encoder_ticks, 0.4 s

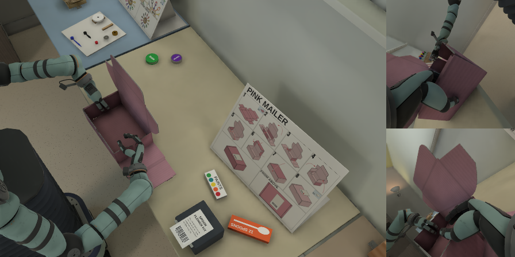R joints 20 28 -17 82 143 -64 9, 464 -101 82, -31 95 0, 95 31 6, 18, tips 14 24 105, 18 55 105, 4 55 105. L joints 29 34 -25 103 87 -75 -32, 477 110 34, 27 -12 -95, -10 98 -15, 4, tips 13 -32 103, 23 -47 104, 4 -49 104. Torso joints 249. Base. Camera 289 -825 1207, 30 47 -83, 84 -54 0
2273,2366,1853,2979,3672,1323,2150,18,14,24,105,18,55,105,4,55,105,2377,2434,1768,3216,3041,1190,1680,4,13,-32,103,23,-47,104,4,-49,104,249,0,0,2048

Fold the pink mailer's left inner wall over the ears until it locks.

2273,2364,1853,2975,3675,1320,2150,19,13,24,105,18,55,105,3,56,105,2349,2430,1798,3204,3089,1226,1612,0,15,-55,92,17,-32,96,4,-38,99,249,0,0,2048
